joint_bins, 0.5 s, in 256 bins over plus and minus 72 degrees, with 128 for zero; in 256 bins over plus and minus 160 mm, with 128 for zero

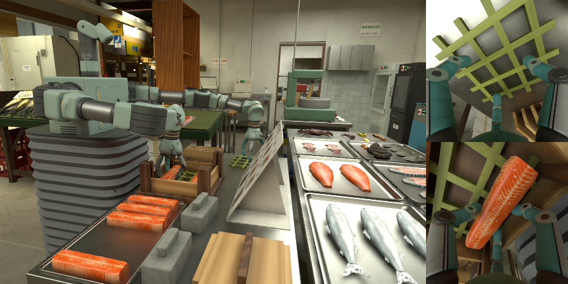R joints 86 12 -97 116 -123 100 74, 341 13 52, -10 0 -99, -99 0 10, 56, tips 0 -38 147, 29 18 146, -30 18 146. L joints 88 32 -105 36 -107 95 -120, 645 397 43, 0 0 -100, -9 -100 0, 97, tips 0 57 147, 49 -28 147, -49 -28 147. Torso joints 324. Base. Camera 743 -902 427, -23 94 -24, 97 24 1

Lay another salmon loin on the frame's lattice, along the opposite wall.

129 128 129 128 129 129 128 120 128 124 128 130 129 128 125 129 128 128 128 128 128 128 128 128 174 128 128 128 128 128 128 128 128 128 128 128 128 128
